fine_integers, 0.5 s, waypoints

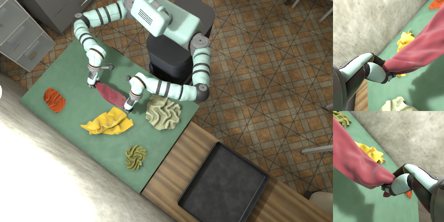R 656 -116 133, 0 0 -100, 100 0 0, 0, tips 13 33 104, 14 46 105, 3 43 105. L 655 113 132, 1 0 -100, -100 0 -1, 0, tips 16 -36 103, 19 -47 106, 5 -40 103. Base. Camera 789 446 1245, -20 -15 -97, -57 82 -1
65595,-11554,13259,22216,22189,81,0,1337,3266,10379,1387,4641,10479,304,4310,10456,65491,11287,13187,-22207,22177,-99,0,1607,-3606,10314,1885,-4671,10614,459,-4011,10341,0,0,0

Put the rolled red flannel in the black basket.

65633,-11515,13223,22389,22036,90,0,1559,5466,9377,1656,3164,9854,443,3594,10039,65509,11296,13135,-22211,22179,-93,0,1587,-5517,9379,1685,-2920,9758,381,-3655,10106,-11,1216,-2
